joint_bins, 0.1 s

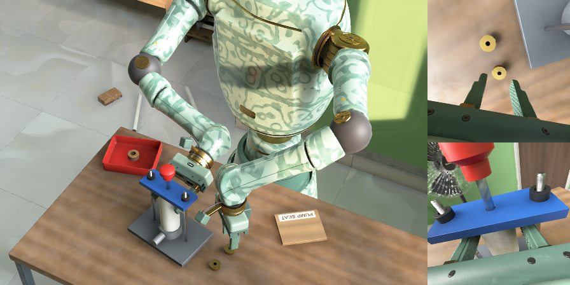R joints 78 -2 -102 85 28 -101 -48, 581 93 137, 95 7 -30, 7 -100 -1, 64. L joints 109 39 -127 93 -102 70 1, 515 247 63, 0 0 -100, -49 -87 0, 40. Torso joints 303. Base. Camera 1299 878 1394, -53 -47 -70, -67 74 1

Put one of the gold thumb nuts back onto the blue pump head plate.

128 128 128 128 128 128 128 148 128 128 128 129 128 128 129 92 128 128 128 128
